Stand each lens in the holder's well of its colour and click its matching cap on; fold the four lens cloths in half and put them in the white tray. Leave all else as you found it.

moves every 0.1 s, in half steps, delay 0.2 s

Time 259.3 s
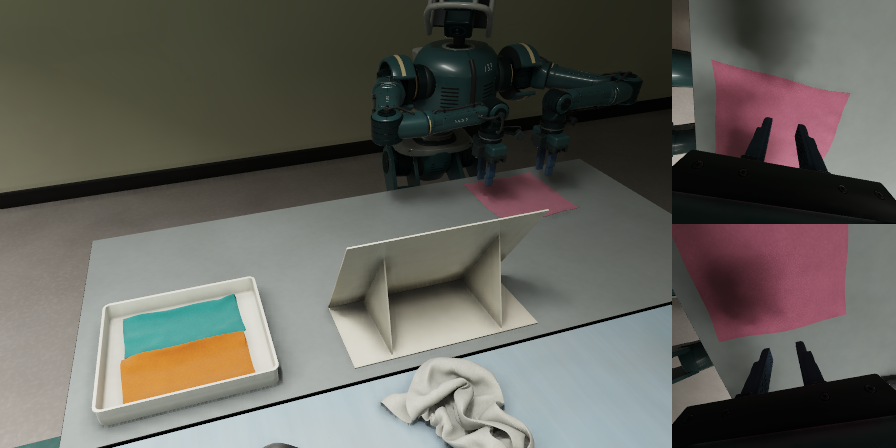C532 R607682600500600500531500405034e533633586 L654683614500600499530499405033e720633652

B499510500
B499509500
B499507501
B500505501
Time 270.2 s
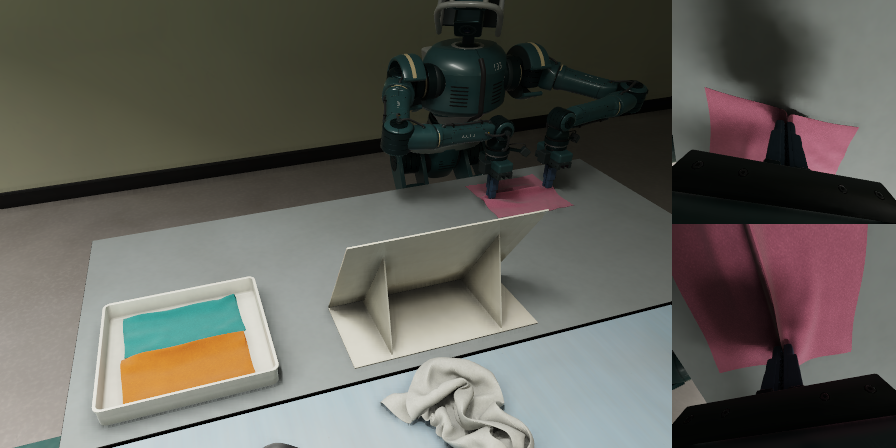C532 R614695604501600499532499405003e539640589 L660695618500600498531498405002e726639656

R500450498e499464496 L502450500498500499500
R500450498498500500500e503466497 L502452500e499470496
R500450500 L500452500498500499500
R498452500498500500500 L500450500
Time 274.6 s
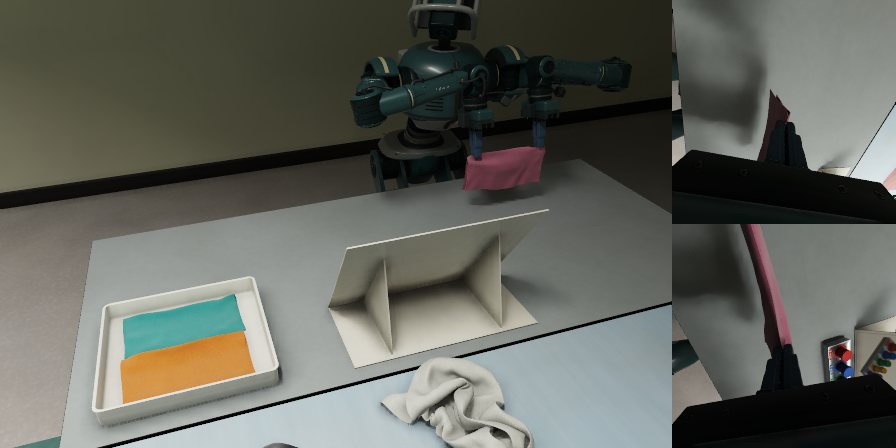C532 R592657589509596475531473409003e515619580 L639658603507597475529474408002e701621645

B503470499
B503469499
B503468499
B503467499
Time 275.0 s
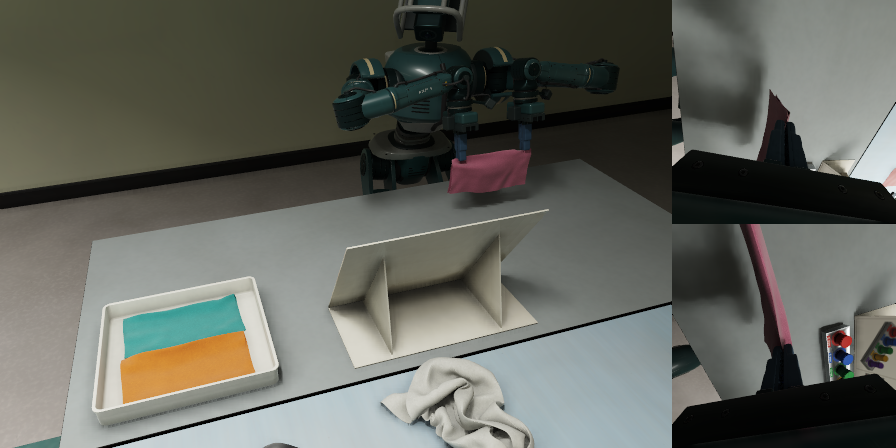C532 R580657585508596475530473408003e503619576 L628658598507597475529474408002e689621640

B503466499
B503465499
B503463498
B503463498
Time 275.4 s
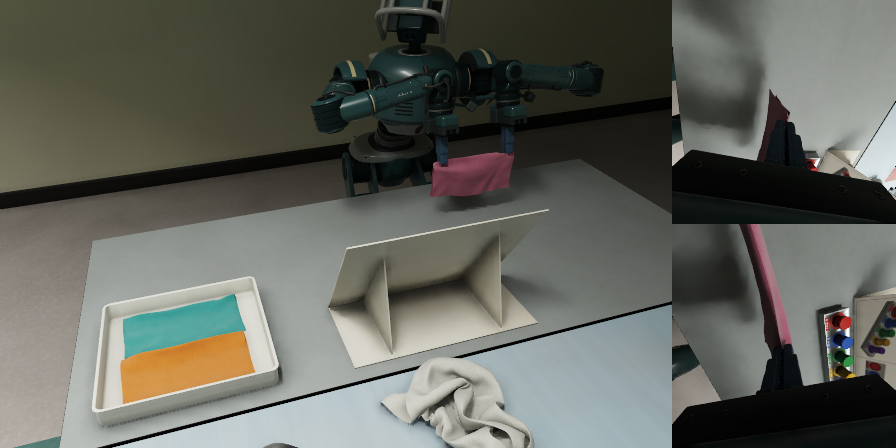C532 R567657580508596475530473408003e489619572 L614658593507597475529474408002e675621635

B503462499
B503462499
B504461499
B504460498
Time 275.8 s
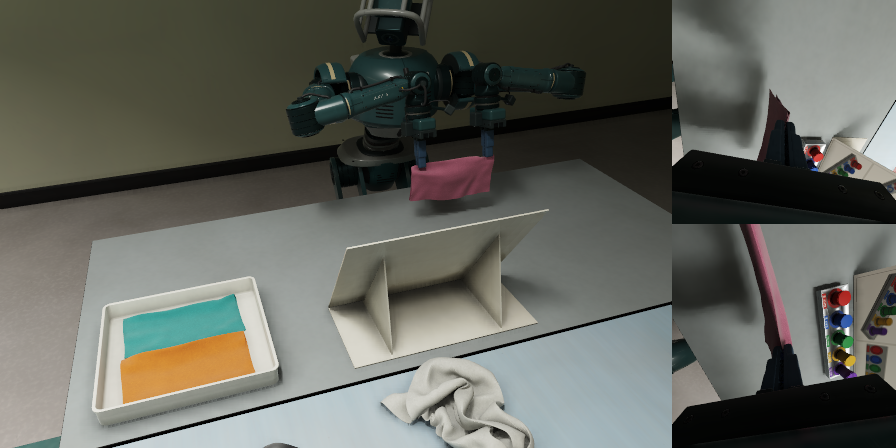C532 R551657575508596475530473408003e473619567 L598658588507597475528474408002e660621630

B504459498
B503459498
B504458499
B504458499
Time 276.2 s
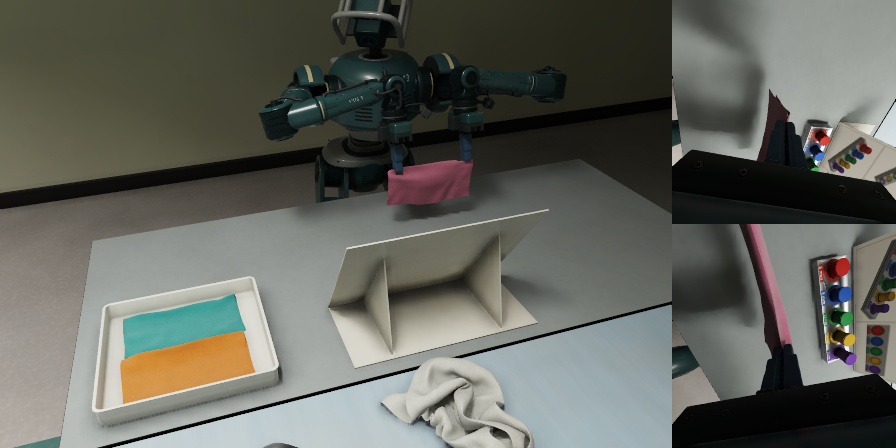C532 R535657569508596475529473408003e456619562 L582658582507597475528474408002e643621623

B504458499
B503458498
B504458498
B504457498
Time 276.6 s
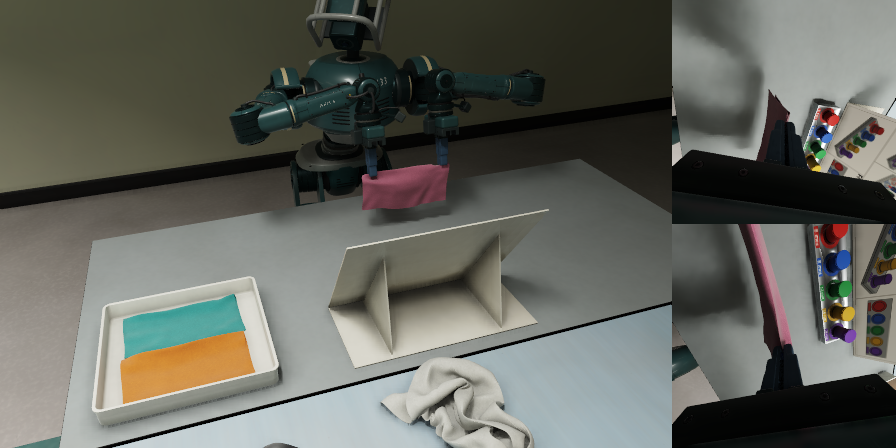C532 R517657563508596475529473408003e439619556 L565658576507597475528474407002e626621617

B504458499
B504458499
B504458498
B503458498
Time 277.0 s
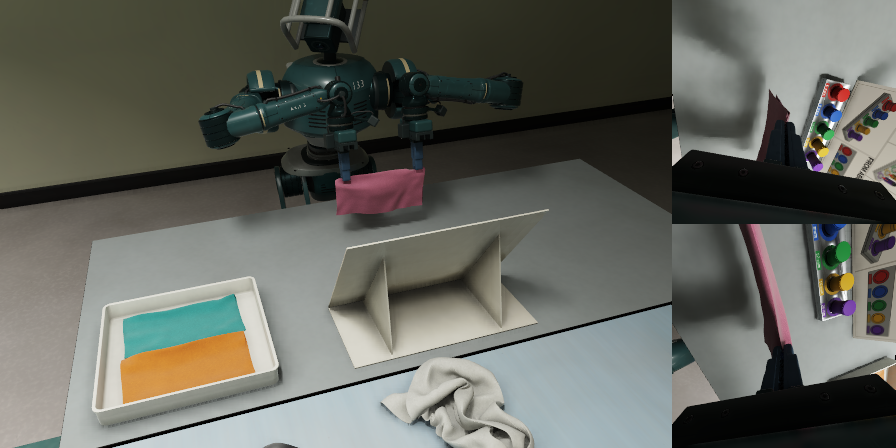C532 R500657558508596475528473408003e421619551 L547658571507597475527474407002e609621611

B503458499
B504459499
B504460498
B504460498
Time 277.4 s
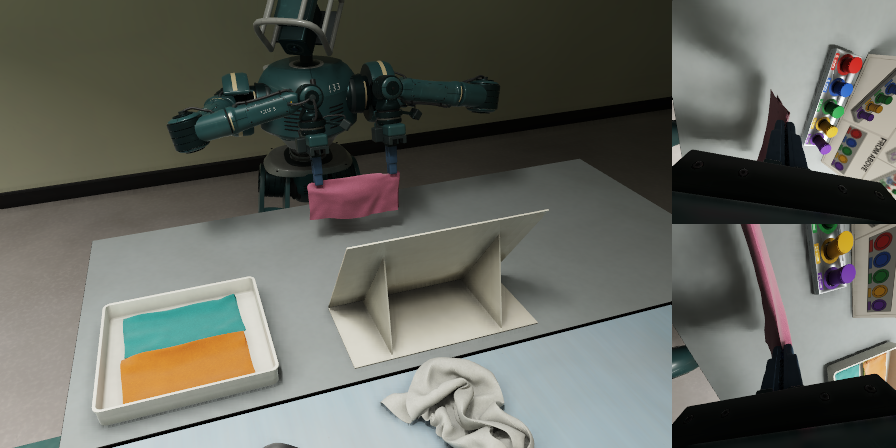C532 R482657552508596475528473408003e404619546 L530657565507597475527474407002e592621605

B503460499
B503460499
B503461498
B504463498
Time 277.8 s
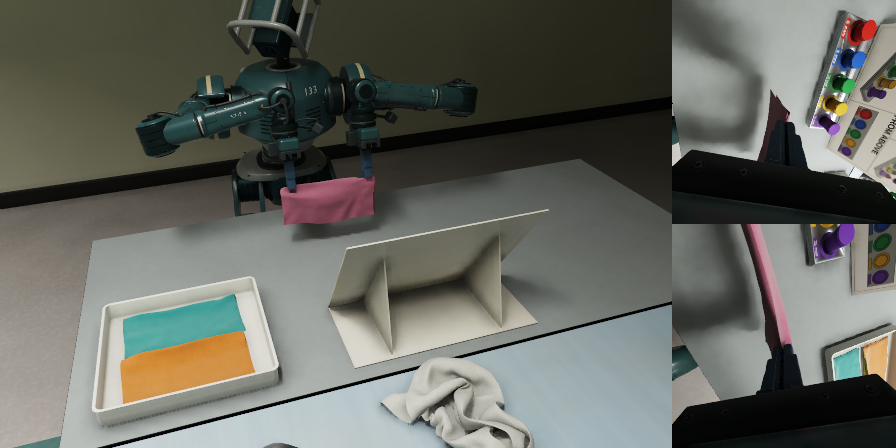C532 R465657547508596475528473408003e387619541 L513658559506597475526474407002e575621600

B504463499
B503464499
B503465499
B503466499
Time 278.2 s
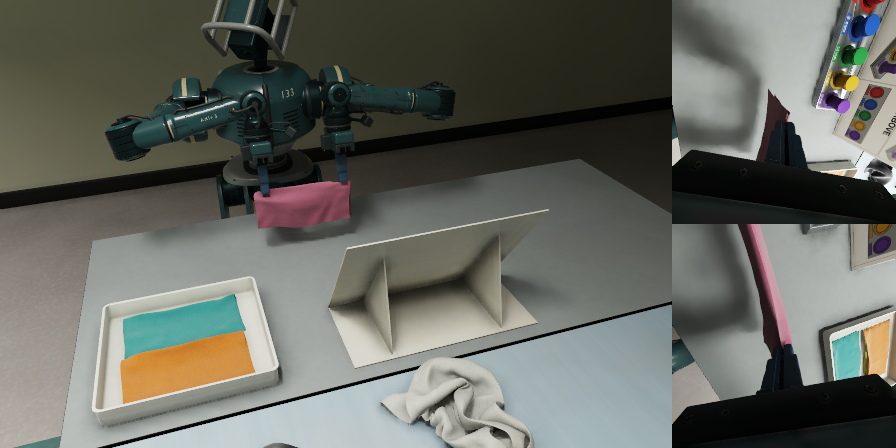C532 R450658542508596475527473407003e372619537 L497658554506597475526474407002e560621594

B503467499
B503468499
B503469498
B503470499
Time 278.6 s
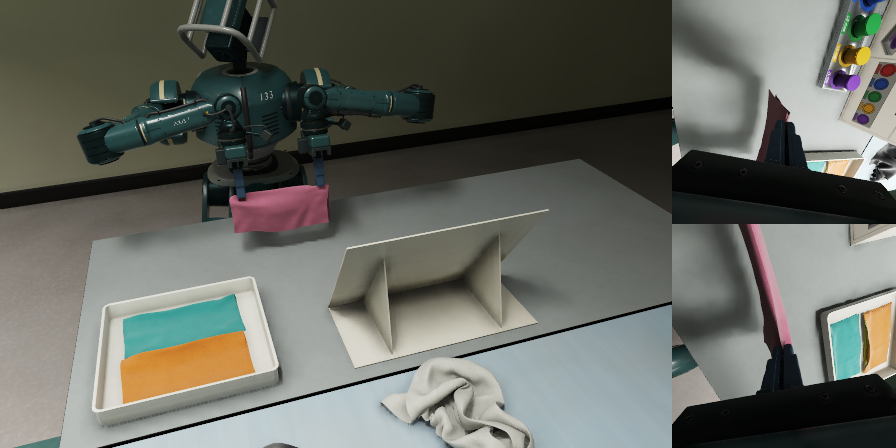C532 R436657538508596475527473407003e358619533 L483658550506597475526474407002e547621590

B502471499
B502473499
B502474499
B503476499
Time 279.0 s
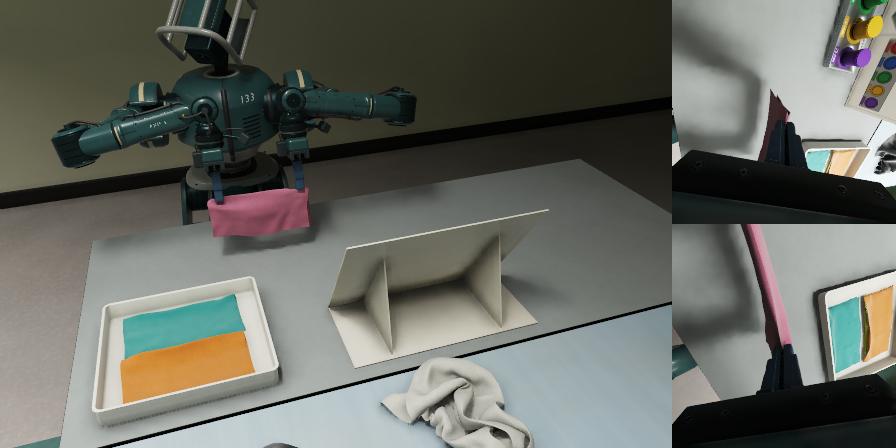C532 R423657534507596475527473407003e346619529 L471658546506597475525474407002e535621586

B502477499
B502478499
B502480499
B502482499
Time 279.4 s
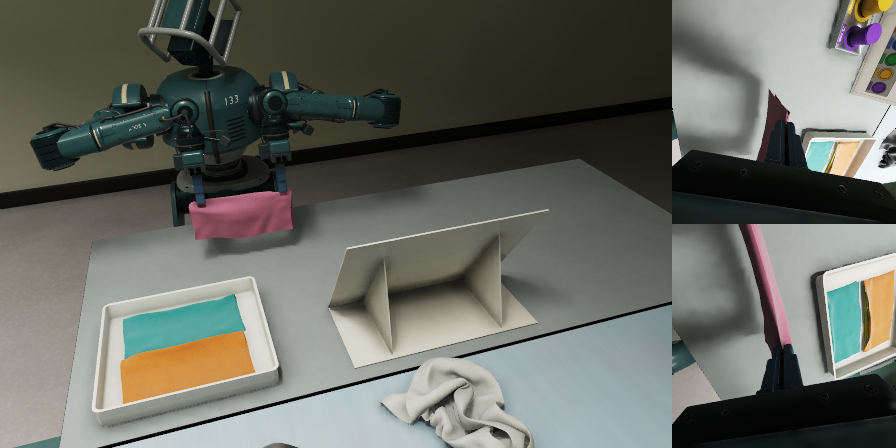C532 R413658531507596475526474407003e336619527 L461658543506597475525474407002e525621582

B501484500
B501485500
B501486500
B501488499
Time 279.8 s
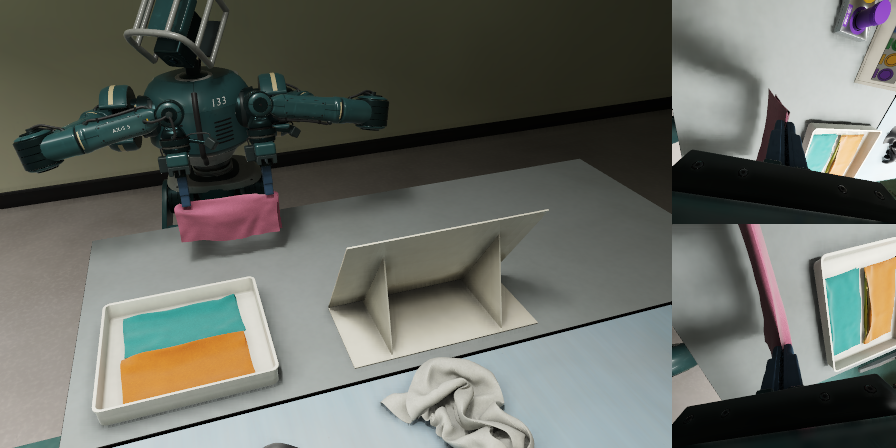C532 R406657529507596475526473407003e329619525 L454658541506597475525474407002e518621580

B501489499
B501491500
B501493500
B501495500
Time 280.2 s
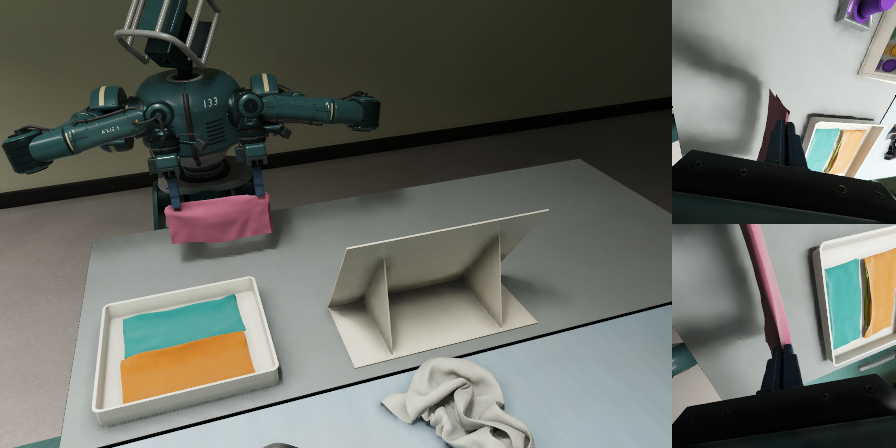C532 R401657528507596474526473407003e324619523 L449658539506597475525474407002e514621579

B500497500
hold
hold
hold
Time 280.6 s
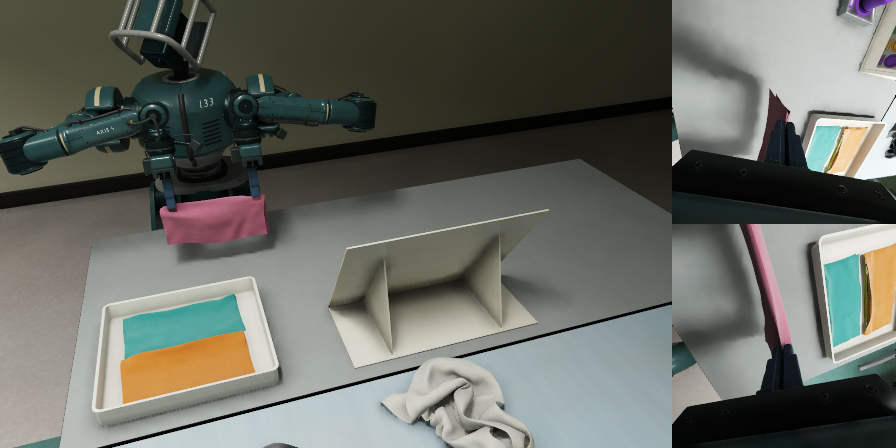C532 R399658527507596475526473407003e323619523 L447658539506597475525474407002e512621578

hold
R500500500 L500500500
hold
hold
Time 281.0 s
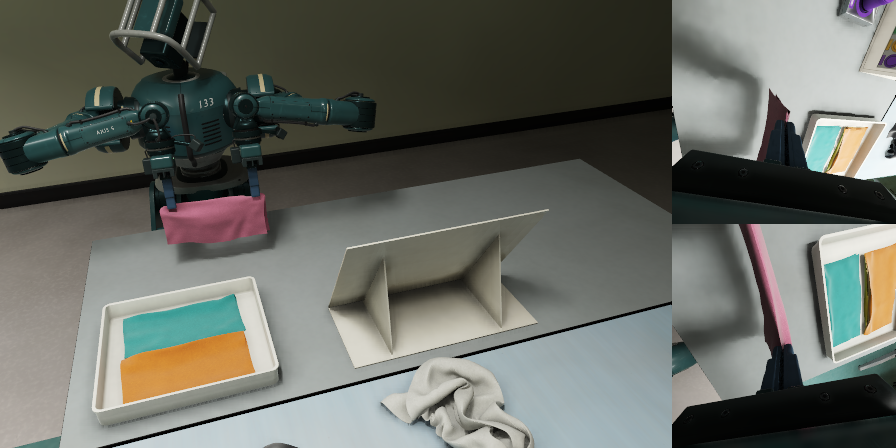C532 R399657527507596474526473407003e323619523 L447658539506597475525474407002e512621578

hold
hold
R497500486 L499500488
R495500470498500500500 L495500472498500500500
R490500451498498499500 L492500452498498499500
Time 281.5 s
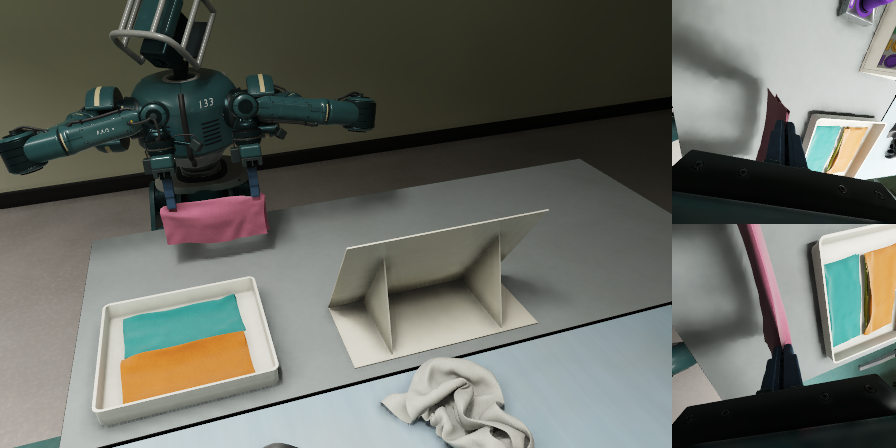C532 R399657527507596474526473407003e323619523 L447658538506597475525474407002e512621578

R488498437496498499500 L489498439496498499500
R485498417496498499500 L486496421495498497500
R484498403494498500500 L485498407493498498500
R481498393493498498500 L482498397493498498500
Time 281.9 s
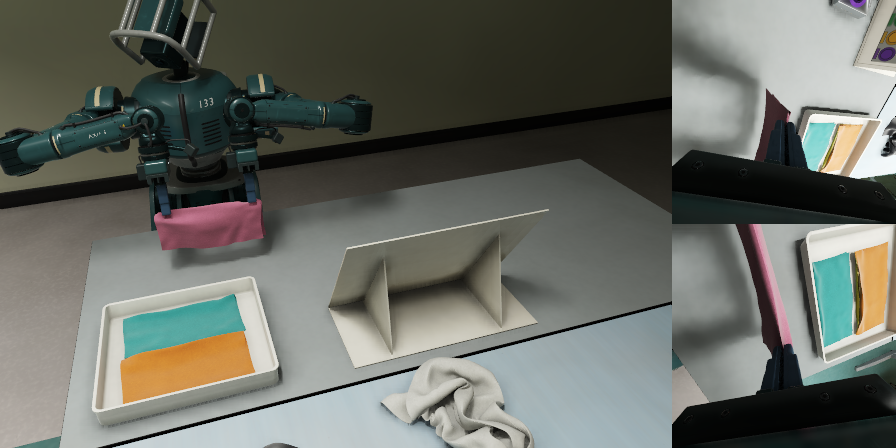C532 R398657516508596473527472408003e319621524 L445657528506596473526473407002e507621572

R481498393493500498500 L480498398491498498500
R481496391493500498500 L482496397491498498500
R482496395494498500500e502498500 L483498399493498498500
R484498395492498500500e510498498 L485498399493498498500
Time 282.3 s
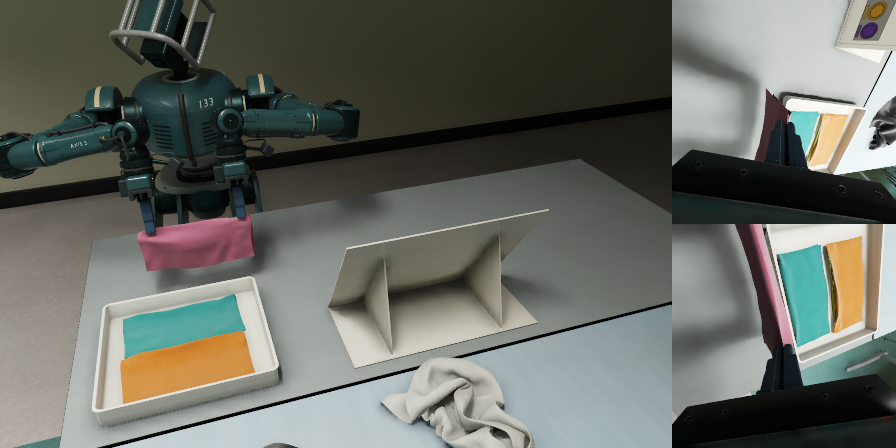C532 R395657494510595470527468409003e316623524 L441657507508595469527468409002e497621562

R484498395491498498500e516496496 L486498398491498498500
R488504406493498498500 L491502409491498498500
R496504419494498500500 L497504422493498498500
R501508430494500500500 L503508431493498498500
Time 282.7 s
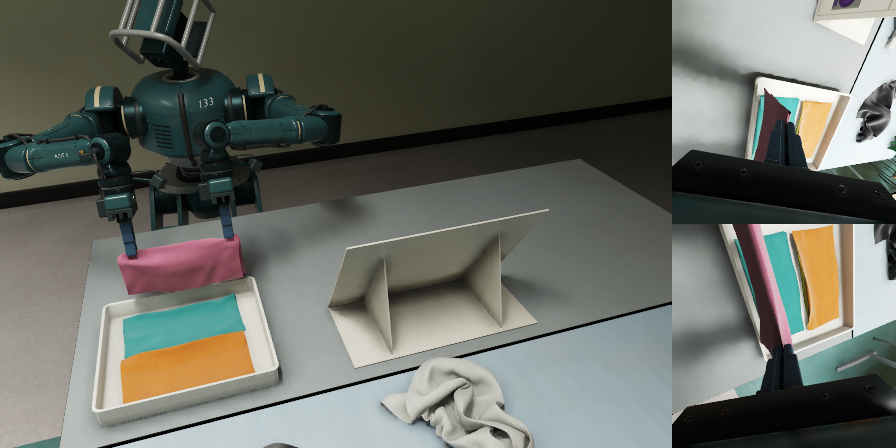C532 R392656473511593466528464411003e319622523 L438657486510594466528465411002e486621554

R505508437494500500500 L507510438
R507512440494500500500 L510512442495500497500
R510514442493500498500 L512514443493500498500
R511514446493500498500 L515516447
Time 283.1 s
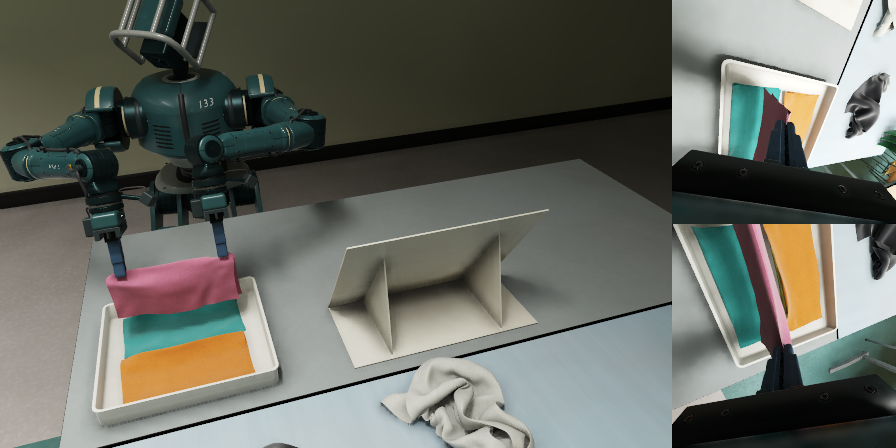C532 R393658458512592464529462412003e327623522 L439658472511592463528462412002e478621550

R512514451494500500500 L516514450496500499500
R511510462 L513510462496500499500
R508506475 L510506475
R503502487 L505502488498500499500
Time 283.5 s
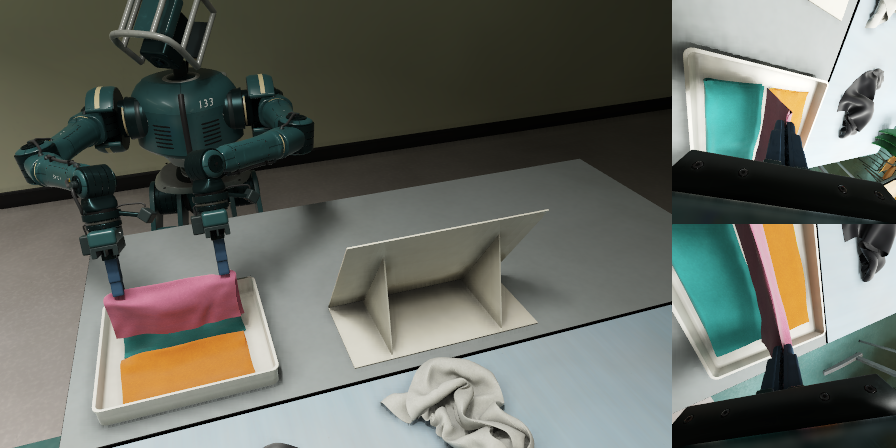C532 R396661448514591461528459414003e335625521 L442662462512591461528459413002e472623548

hold
hold
R500498500498502500500
hold
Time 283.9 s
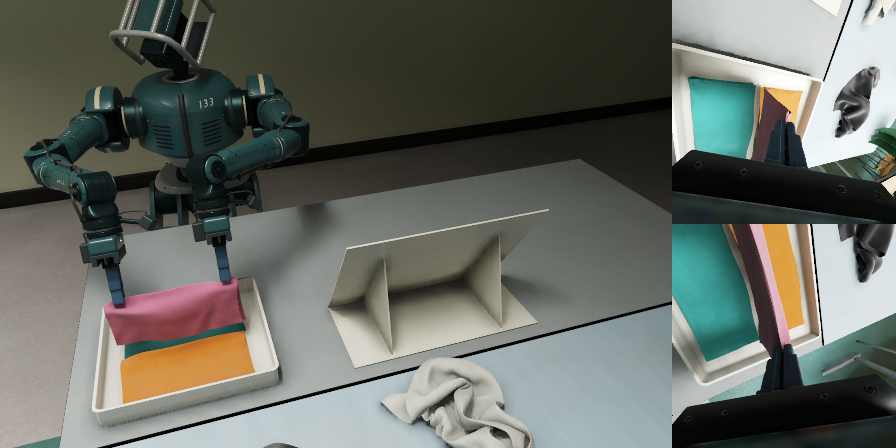C532 R396662446514591460528458414003e337625521 L442662460512591459527458414002e471623547

hold
hold
hold
hold
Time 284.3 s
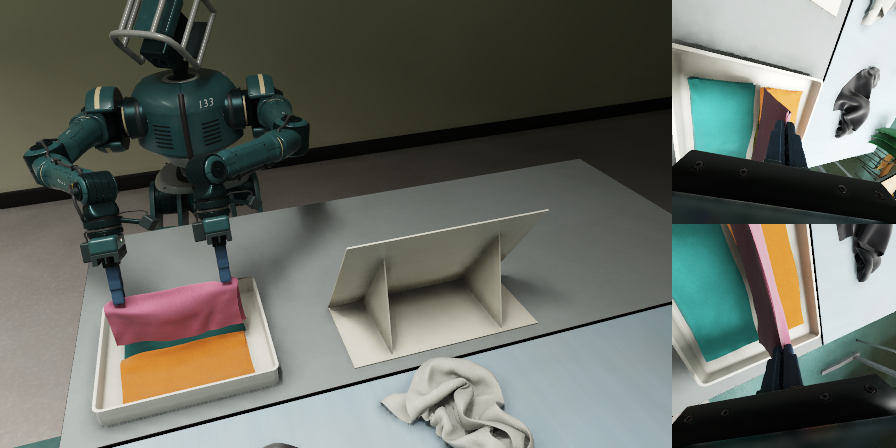C532 R396662446513591460528458414003e337625521 L442662460512591459527458414002e471623547

hold
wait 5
R498512500 L500512502
R499522502 L500522502
R499528502500500500500 L500528502
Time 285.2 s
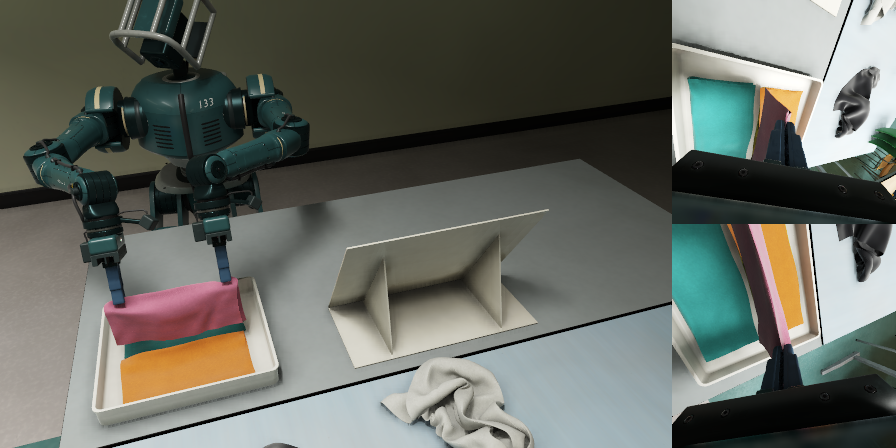C532 R396662446513591460528458414003e337625521 L442662460512591459528458414002e471623548

R497526505 L499526504
R496526509 L498526509
R495526514 L497526513
R494524518e473506501 L497524519
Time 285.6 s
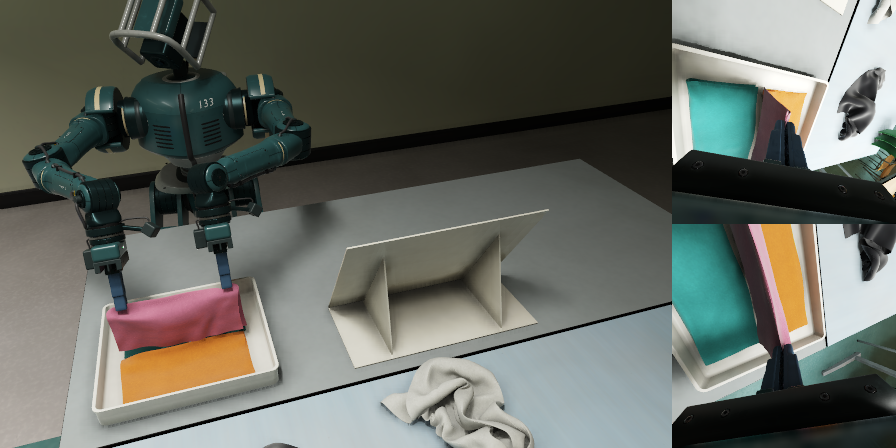C532 R396667447513590460528457414003e334629521 L442668460512591459527458414002e473626548

R491522521 L494522524
R491518523 L494520524
R492522525 L494522524
R492522525 L494522524
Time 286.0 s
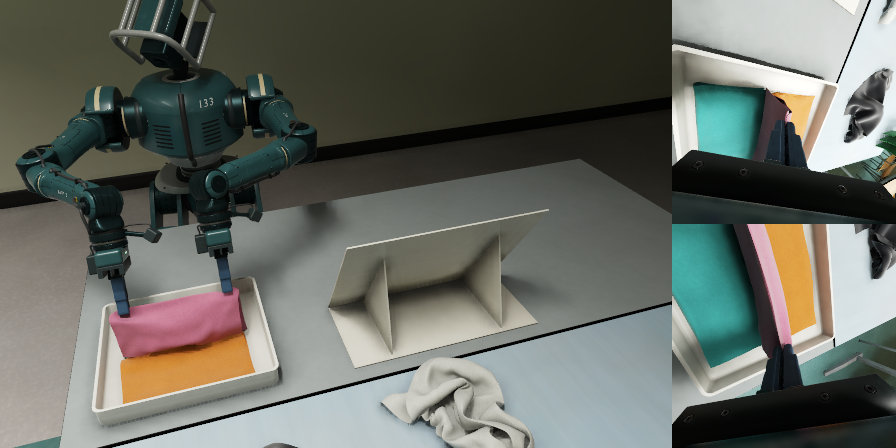C532 R395672450514590459528457414003e329630522 L441673464512590459527457414002e477628549

R492522525 L492520525
R492520525 L494520524
R493520522 L494520524
R493520522 L494520524
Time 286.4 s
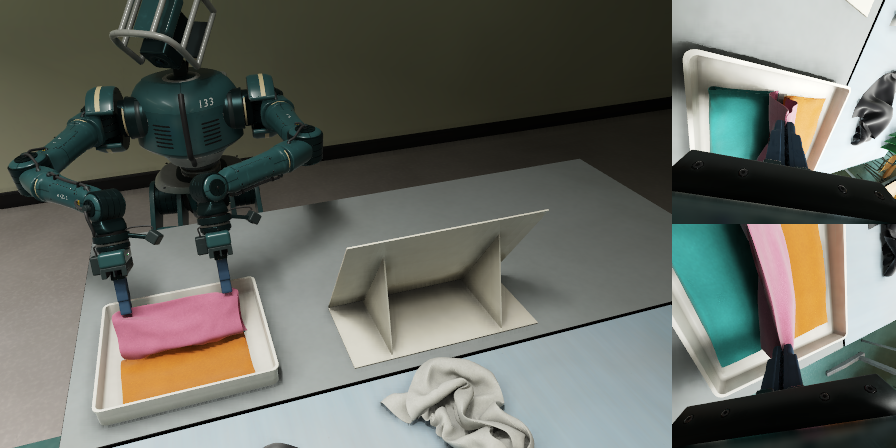C532 R393677456513590459528457414003e323633522 L439677469512590459528457414002e480630551

R492520525 L494520524
R492520525 L494522524
R491520523 L492522525
R492522525 L492522525
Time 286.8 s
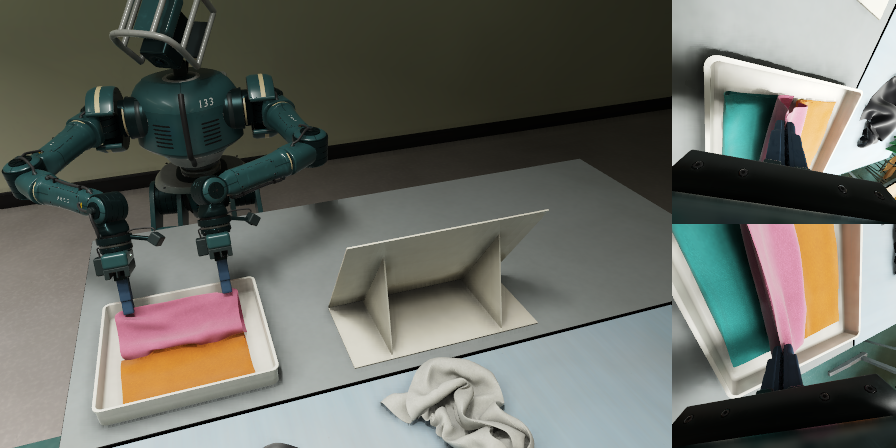C532 R391681461514590459527457414003e319635523 L438681475512590459528457414002e483633552

R492522525 L494520524
R491520523 L494520524
R491520523 L494520524
R491520523 L494520524
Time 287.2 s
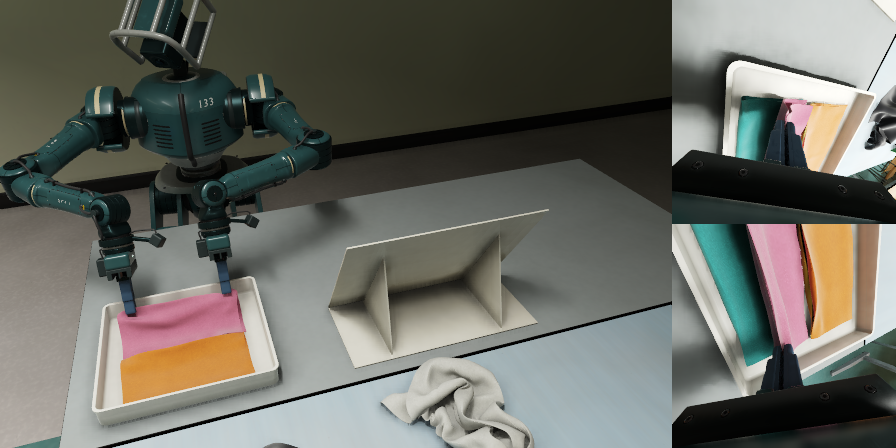C532 R390686466514590459528457414003e315637525 L436686480512590459528457414002e485635553

R493520522 L493520522
R494516518 L495518520
R496512516 L496512516
R496508509 L498506509
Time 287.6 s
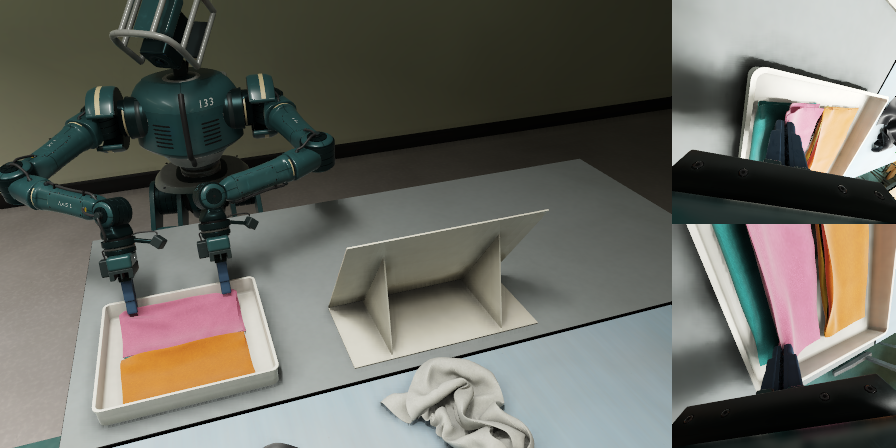C532 R388690470514590459527457414003e312639526 L434690485512591459527457414002e486637554

hold
hold
hold
hold
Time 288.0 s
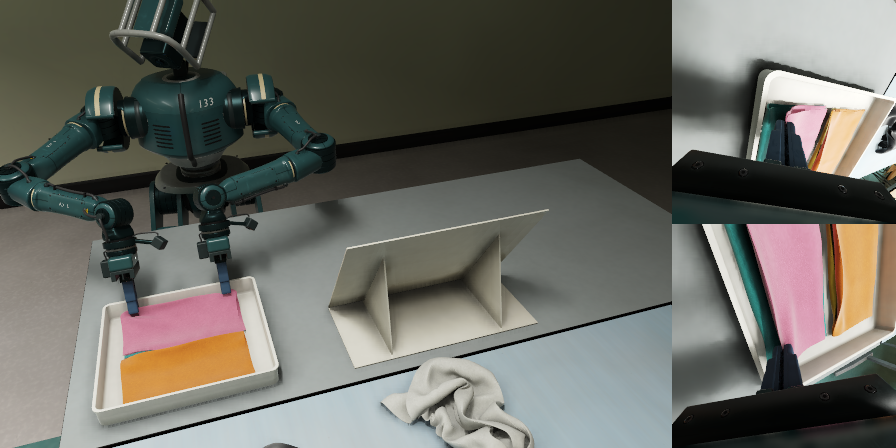C532 R388691472514590459527457414003e311640526 L434691486512591459528458414002e486637554

R500498500500500500511 L500500500500500500514
L500500500500500500511
hold
hold
hold
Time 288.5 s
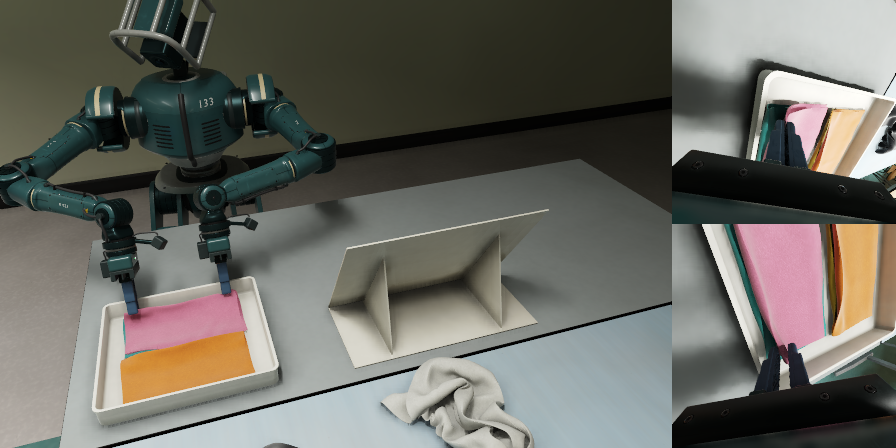C532 R388691472514590460527457414014e311640526 L434691486512591459528458414002e486637554

hold
hold
hold
hold
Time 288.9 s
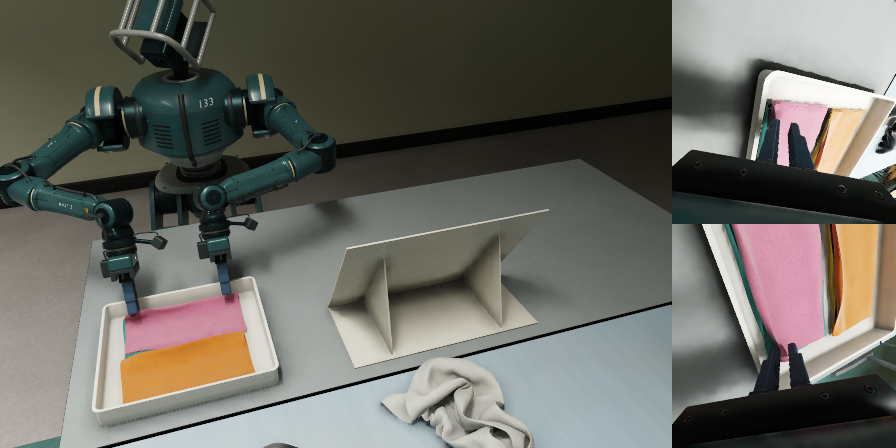C532 R388691472514590459527457414014e311640526 L434691486512591459528458414013e486637554

hold
R499492502e498486499 L500492502
R498484507e496484499 L499482504
R498478507 L498478507
R498478507 L498478509
R498476509 L499478511502500500500
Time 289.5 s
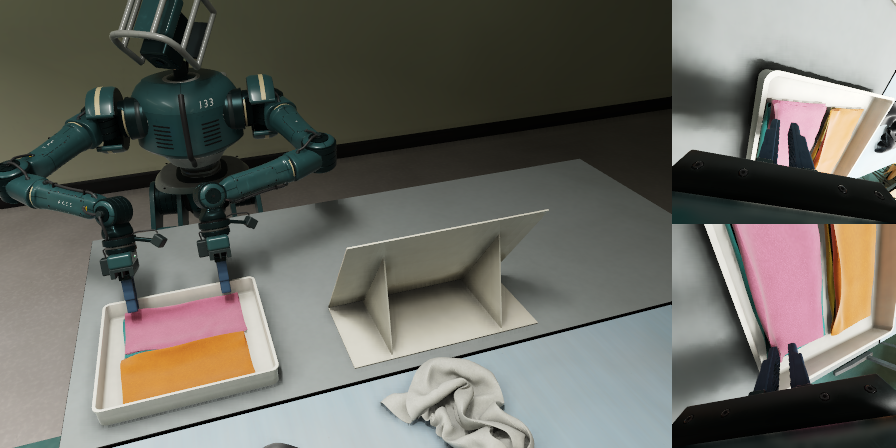C532 R387689473513590459528457414014e310637526 L434689487512590459528457414013e487636554

R497472513504500501500 L499472511504500501500
R496462517509500504500 L496462517509500502500
R496454526511500503510 L494454526511500503511
R500458548513500503500 L499458546513500503500
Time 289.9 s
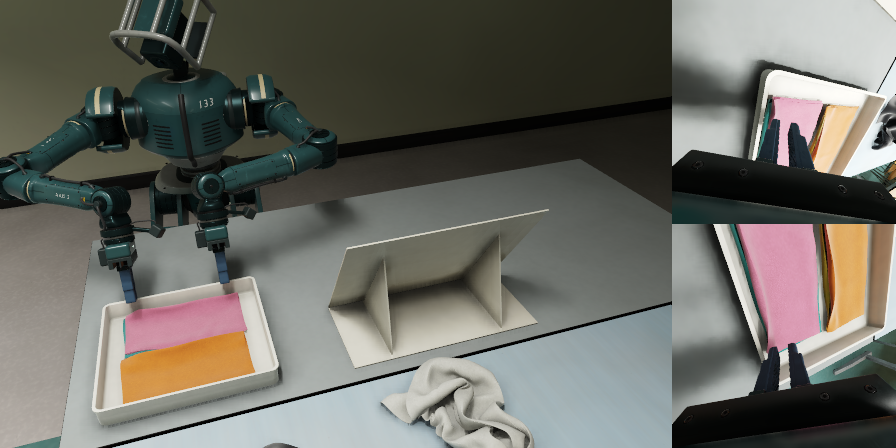C532 R387683475513591461528459413014e310634526 L433683489512591461528459413013e487633555

R503468569516502504524 L504468565516502504524
R508480587516504504500 L509480584516504504500
R511486598514504505521 L513488592513504503521
R513492606514504505500e503490497 L515492597515502502500e543492530
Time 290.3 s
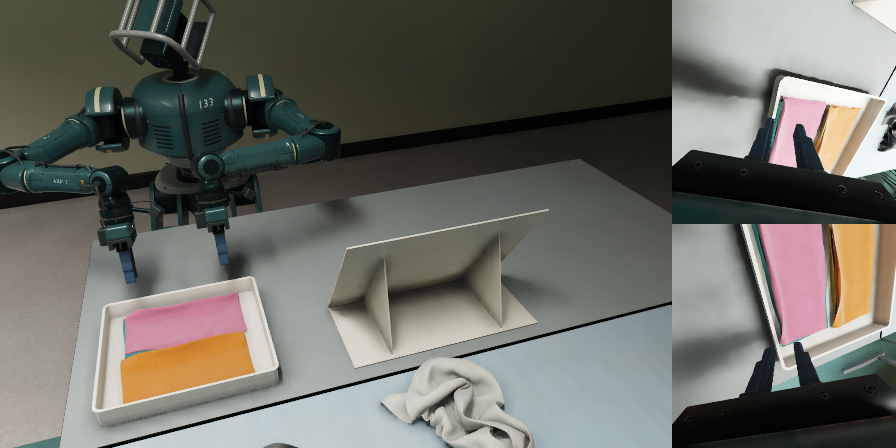C532 R387675486510595470528469409037e309631526 L433675500508595470528469409037e492630558

R513492606516504504521e507490496 L515492599516502504521e541494531
R513492606516504504500e513492495 L515492599516504504500e539496533
R514492604515504502517e517494494 L515492599516504504517e538496536
R514492595513502503500e519494493 L513492590513504503500e521496517
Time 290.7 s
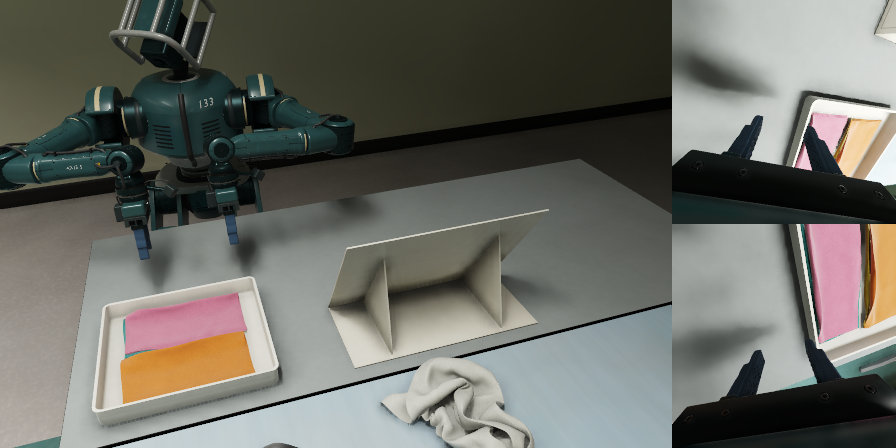C532 R388673508506598479526478406066e310629526 L436673520505598479526478406067e501629565

R511492584511502503509 L510494578511502503509
R509494568511502503500 L510496563511502501500
R507496552509502502500 L508496549509502502500
R505498536506502500500 L504498532
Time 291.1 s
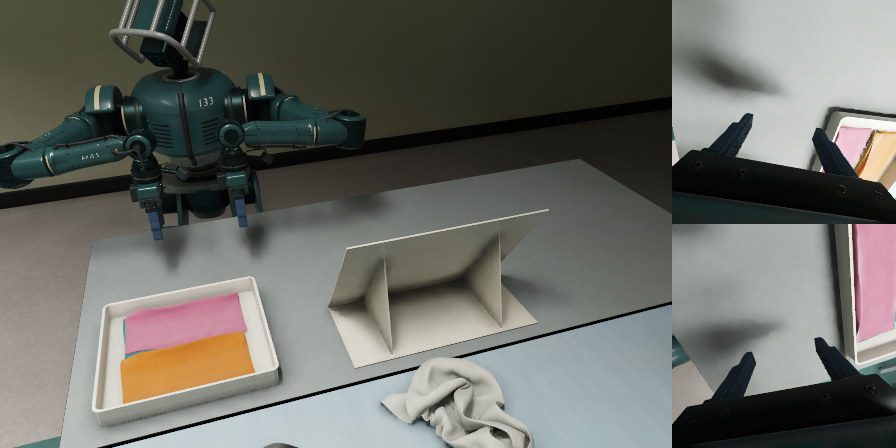C532 R390672527503599487525487404086e314628524 L438672539502599487524487404086e507628571

R502498522 L501500520504500501500
R501500510 L501500510
R501500504500500500505 L501500504502500500505
L500500500500500500500
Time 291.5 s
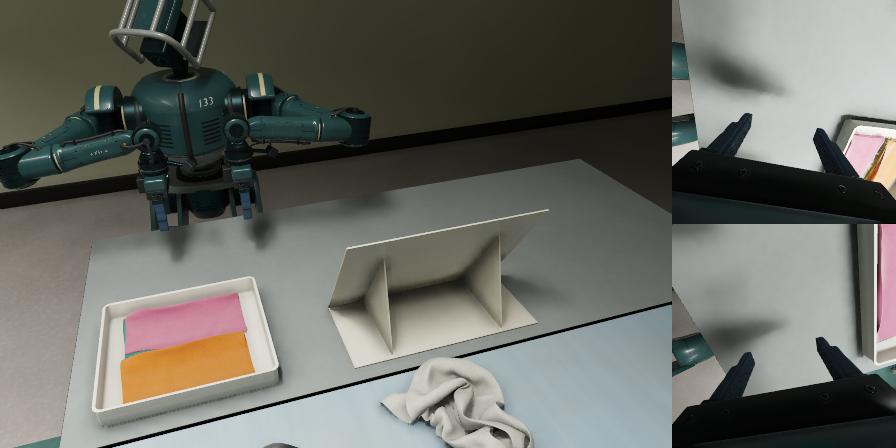C532 R391671534503600491524490403086e316628524 L439671545502600491523491403086e509628573

hold
R500500498500500500497
hold
hold
